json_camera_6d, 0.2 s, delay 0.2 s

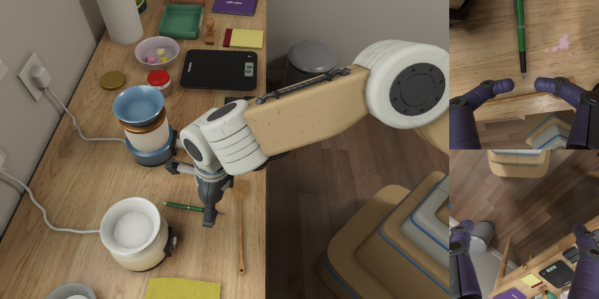R 475 -235 562, 1 58 82, -76 54 -37, 126, tips 0 -74 146, 0 74 147. L -18 117 652, 1 57 82, 20 -80 56, 23, tips 0 20 130, 0 -19 131. Camera 639, -1 -57 -82
{"right": {"position": [0.475, -0.235, 0.562], "rotation": [0.650, 0.615, -0.446, -0.760, 0.538, -0.366], "gripper": 0.126, "thumb": [0.000, -0.074, 0.146], "index": [0.000, 0.074, 0.147]}, "left": {"position": [-0.018, 0.117, 0.652], "rotation": [-0.979, -0.159, 0.128, 0.204, -0.804, 0.559], "gripper": 0.023, "thumb": [0.000, 0.020, 0.130], "index": [0.000, -0.019, 0.131]}}

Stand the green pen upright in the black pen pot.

{"right": {"position": [0.474, -0.235, 0.562], "rotation": [0.650, 0.615, -0.446, -0.760, 0.537, -0.365], "gripper": 0.126, "thumb": [0.000, -0.074, 0.146], "index": [0.000, 0.074, 0.147]}, "left": {"position": [-0.016, 0.138, 0.680], "rotation": [-0.982, -0.147, 0.121, 0.189, -0.806, 0.561], "gripper": 0.023, "thumb": [0.000, 0.020, 0.130], "index": [0.000, -0.020, 0.131]}}
